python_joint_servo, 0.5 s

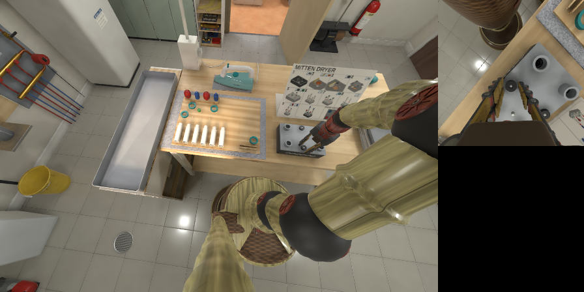R joints 37 -7 34 114 0 38 -168, 353 -245 84, 0 0 -100, 76 65 0, 36. Torso joints 216. Base. Camera 32 193 797, 38 2 -92, 6 -100 0
arm.servo_j([0.649, -0.116, 0.599, 1.993, -0.002, 0.663, -2.924])
arm.gripper.move(0.036)
torso.move(0.216)
base.move(0.000, 0.000, 0.000)

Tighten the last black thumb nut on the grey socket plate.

arm.servo_j([0.649, -0.115, 0.599, 1.993, -0.002, 0.663, -2.924])
arm.gripper.move(0.000)
